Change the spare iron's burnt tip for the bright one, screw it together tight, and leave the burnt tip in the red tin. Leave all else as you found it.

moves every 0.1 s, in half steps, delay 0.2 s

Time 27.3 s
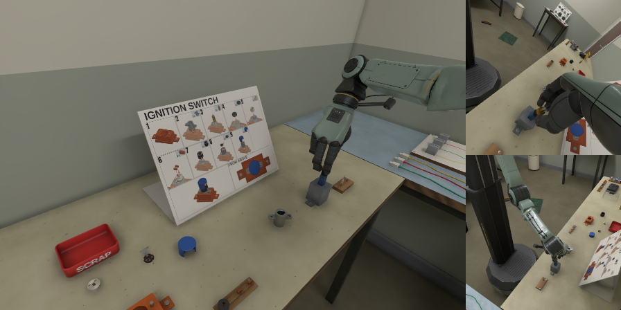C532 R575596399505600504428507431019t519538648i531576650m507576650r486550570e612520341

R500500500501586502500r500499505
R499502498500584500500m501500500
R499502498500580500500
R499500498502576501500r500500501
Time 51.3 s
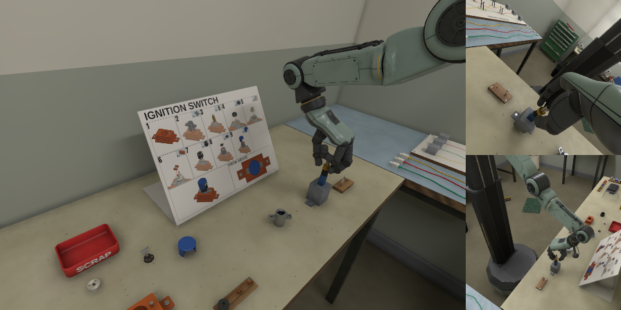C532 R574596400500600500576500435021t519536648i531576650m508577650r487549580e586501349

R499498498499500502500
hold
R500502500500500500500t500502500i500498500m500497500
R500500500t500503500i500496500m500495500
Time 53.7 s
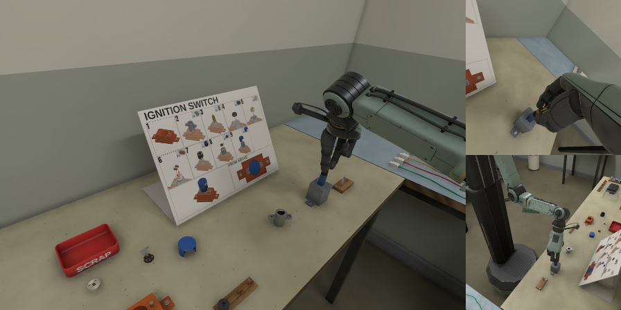C532 R574595399500600499552501585009t520542648i530570649m507569650r487551568e612539301

R502500499501440504500
R502500499501444502500
R500502500501448502500
R500502500499448502500
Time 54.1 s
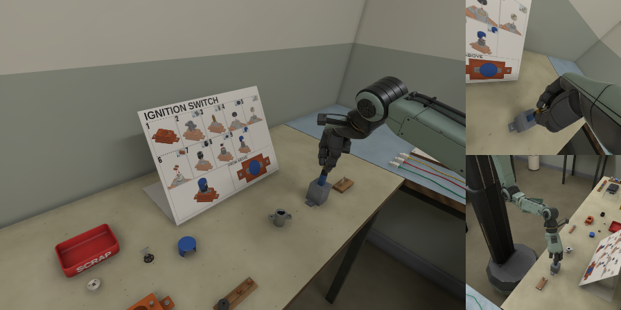C532 R575595398500600500506500600009t521542648i530570649m508569650r487551568e619542293

R501500502499446502500
R501500502501446502500t498510497r500501499
R502500501501448502500
R502500499499448502500
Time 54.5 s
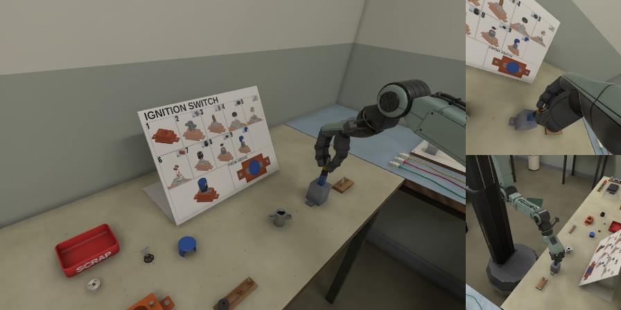C532 R575595398501600499465501594009t520542648i530570649m508569650r487551568e622542293

R500500500499444502500
R501500502500440500500
R502500501500440500500
R501498502498438501500
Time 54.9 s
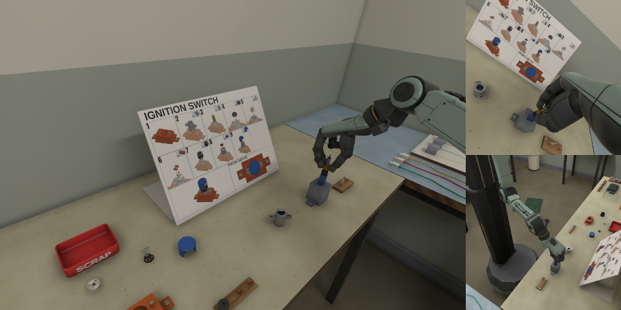C532 R575595398500600500430500572009t520542648i530570649m508569650r487552567e623541298

R501498502498432501500
R501500502498428501500
R501500502498424501500
R501498502500418500500
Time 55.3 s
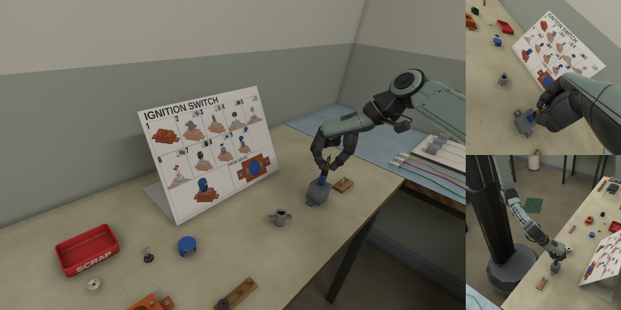C532 R575595399500600500405500531009t520542648i530570649m508569650r487552567e622538310

R501498502500416500500t497510497
R499498502498418499500
R499498502498422499500
R501498502499426498500
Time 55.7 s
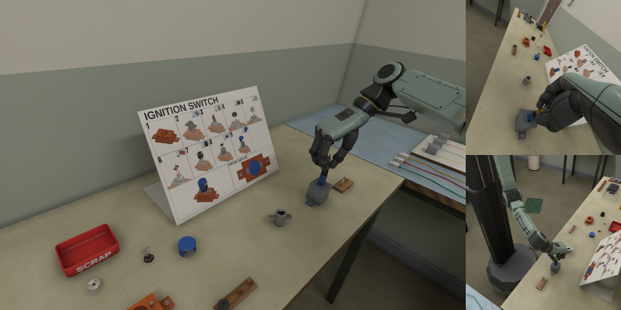C532 R575595399499600501405499470009t520542648i530570649m508569650r487552567e619529329

R500498500499434498500
R498498501499442498500
R498498501499446498500
R500496500499456498500t501509497m500493497
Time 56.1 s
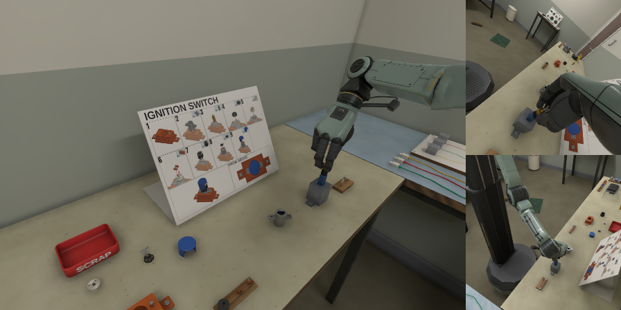C532 R575595399499600500435499424009t517542648i530570649m508570650r487552567e612516345

R500496500499478498500
R500494500
R500492500
R500492500
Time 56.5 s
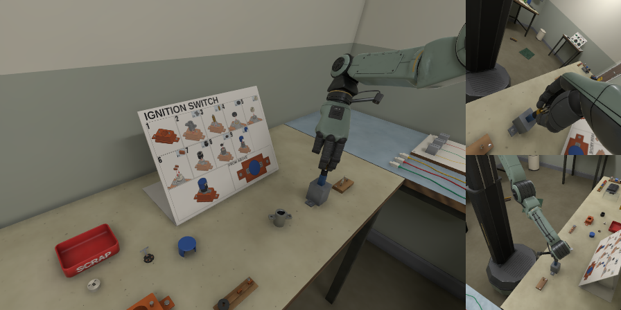C532 R575595400499600500461499408009t518542648i530570649m508570650r487552567e606506354

hold
R499498498
hold
hold
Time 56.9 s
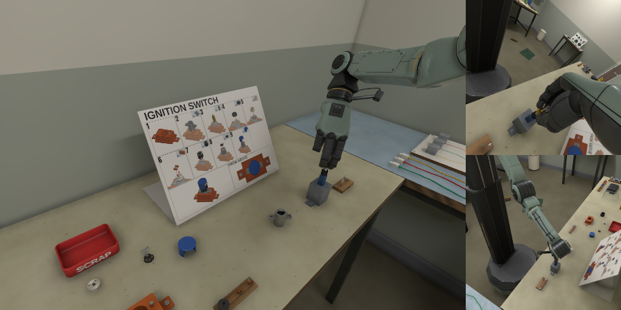C532 R575593400499600500461499408009t518541648i530570649m508570650r487552567e606507353

hold
R500498500500524500500
R501496502499546498500
R502486499500544500500
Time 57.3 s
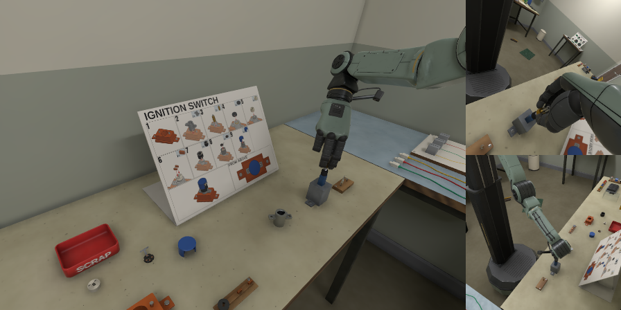C532 R575593399499600499460499408009t518541648i530570649m508570650r487552567e606507353

R502472499500532500500
R500462500500528500500
R498458499500530500500t501510497i500497499
R497456490502528499500
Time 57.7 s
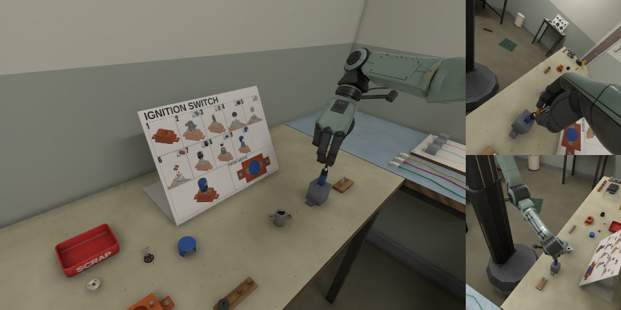C532 R575590400500600500435500424009t518541648i530570649m508570650r487552567e611517345

R495458481502526499500
R487486454501528502500
R481524431501532504500
R478556427501532504500
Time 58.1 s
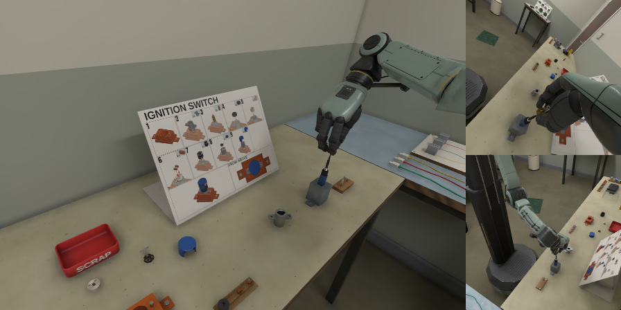C532 R574580398500600501420501440009t519542648i531570649m508570650r487552567e615524336

R480574437503532503500
R486586450503534503500
R489592461501534504500
R492596473501532504500
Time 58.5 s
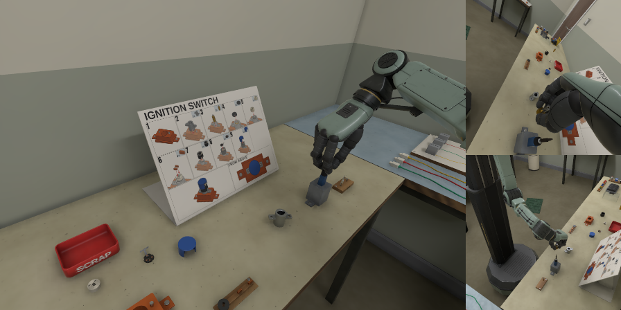C532 R570590384499600502408500461009t519542648i531570649m508570650r487552567e618535316

R495596481504530505500t502509497m500493496
R498586486504528505500
R500570494503522503500
R501550498502512501500
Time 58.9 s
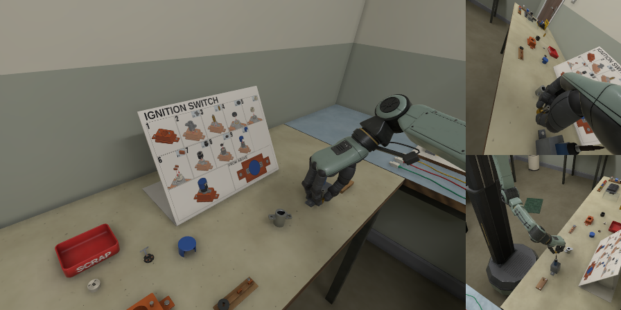C532 R568610377497600503401498485009t519542648i531570649m508570650r487552567e621540303

R500532500
R500520500t499510497i499496499
R500512500t498506499i499498500m500496499
R500506500
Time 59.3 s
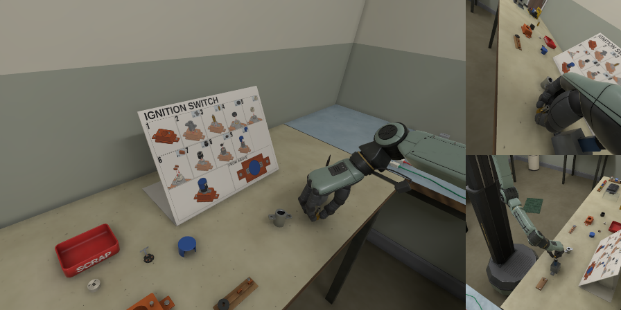C532 R568622376496600505400496496009t521541648i531570649m508569649r487552567e622540301

hold
Rt498507498i499496499m500495498
Rt499508498m500494497
Rt499510497i499495498m499493497
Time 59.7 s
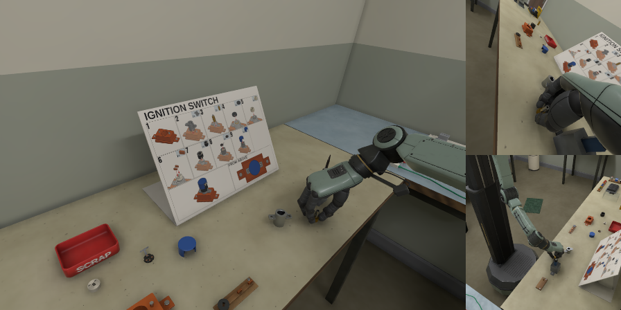C532 R568623376496600505400496496010t520541648i531571650m508570650r487552567e622540301

hold
Rt499507498i499497499m500495498
R500502500500502500500t500502499i500499500m501499499
Rt500499500i500501500m501501500
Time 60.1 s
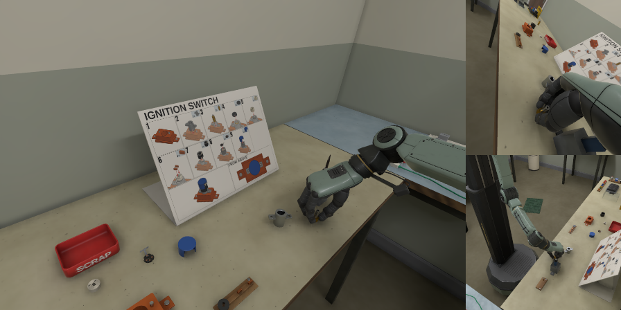C532 R568624376496600505400496496009t520541648i531570649m508569649r487552567e622540301

R500502500500502500500i500501500
R500502500500504500500t500499500i500501500m500501500
Rt500498500i500501500
R502500499500502500500t500496500i500503500m500503500
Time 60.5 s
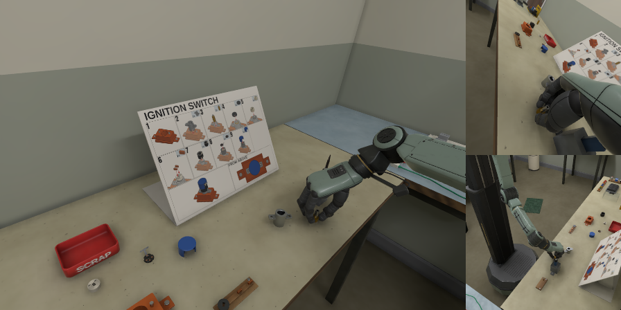C532 R567624376496600505400496497012t520541648i531572650m509571650r487552567e622540301

R502492499t500491501i500507500m500508500r500499504
R500480500t499486501i500510500m500511500r500498506
R500466500i500510500m500511500r500499506
R500458500t500495500r500499507
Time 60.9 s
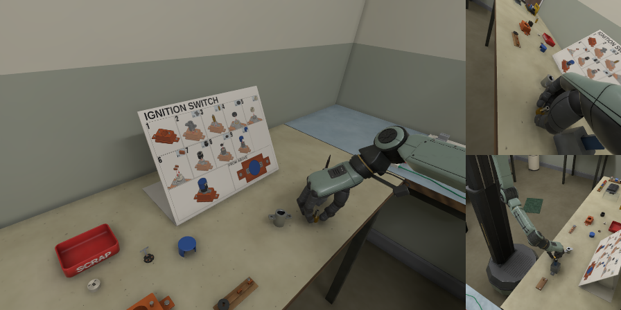C532 R568623376496600505400496499020t520536648i531576650m509575650r487551568e622541300

R500464500t500499500r500499506
R500474500r500499505
hold
R498496501
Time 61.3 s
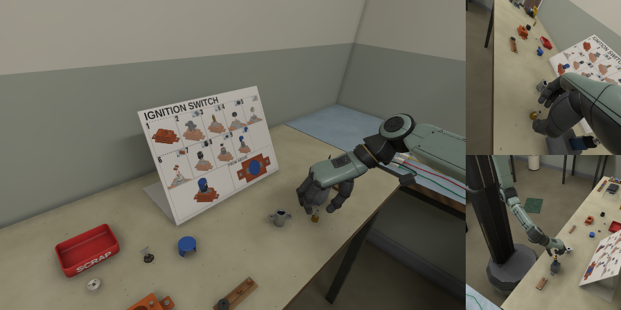C532 R568615376496600506400496499040t520526649i531585650m509586650r487549577e623541298

hold
R500500500
hold
Rt500496501i499506502m499495497
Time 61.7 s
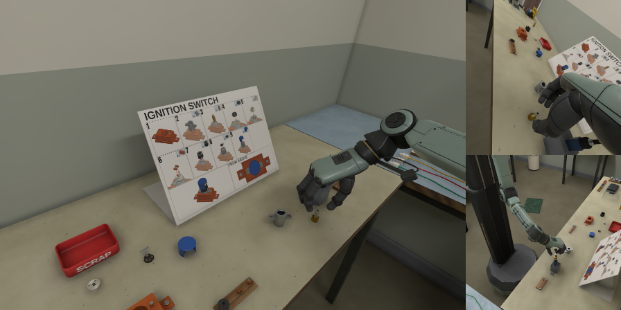C532 R568613376496600505400496499040t520526649i531586650m509586650r487549580e623541297

Rt499484502i496519503m498480484
Rt500471501i493530501m498469464
Rt501468498i492530497m500474454
Rt501477496i493519495m501489465
Rm501498478
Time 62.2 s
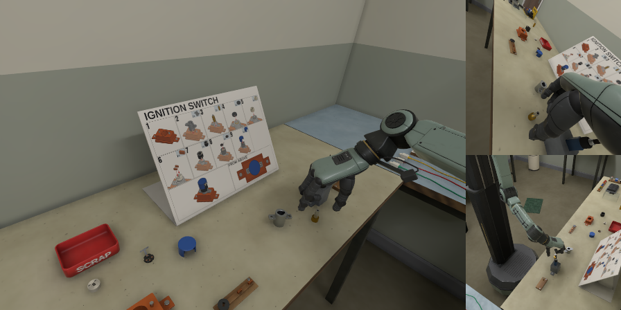C532 R568613376496600505400496499063t519503651i525613652m506558621r487549580e623541297

hold
Rm500500495
Rt499504501i499500500
R500488500503498503500t500509501i500496500
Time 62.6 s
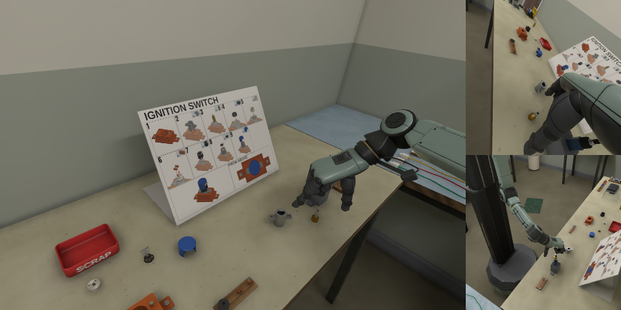C532 R568613376496600505400496499081t520487647i520621650m508552591r487549580e623541297

R502470501506494507500t500512501i500493500
R505460505508492506500t500512501i500491500
R505460509508492506500t500511500i500491500
R505462511508492506500t500511500i500490500
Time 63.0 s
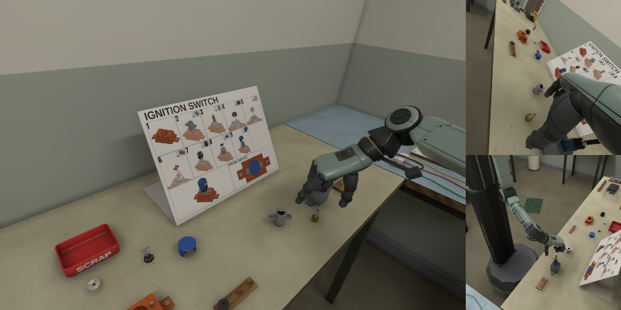C532 R568609377493599508400493496067t520498649i520615650m508553590r487549580e623541296

R506462513510492506500t500511500i500490500
R506462513510492506500t500511500i500490500
R506460515510492506500t500510500i500490500
R507460517510492507500t500509500i500489500
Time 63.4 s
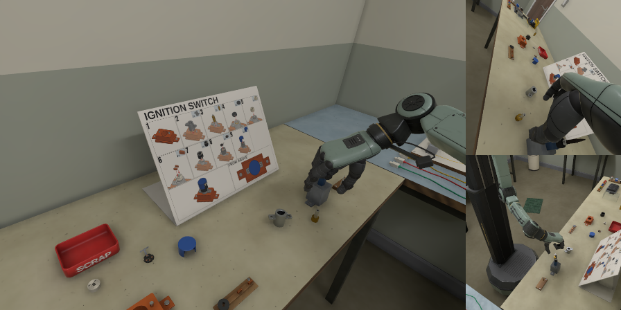C532 R569600380488598515401489489046t520512649i520602650m508553590r487549580e624542296

R507462519510492507500t500509500i500489500
R508462521512492505500t500509500i500489500
R508462523512492505500t500509500i500489500
R509464524511490503500t500510500i501489500
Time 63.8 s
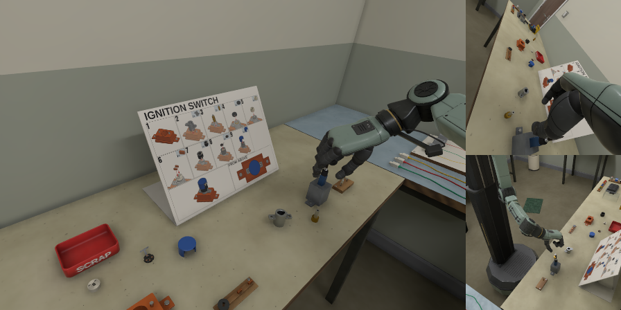C532 R570591384482596522403486482028t520523649i520588650m508552590r487549580e625541296

R509466526511490503500t500510500i500494500
R510466528512492505500t500504500i500495500
R512468528514492504500t500504500
R511484524513492503500t500503499i501495499m500500499
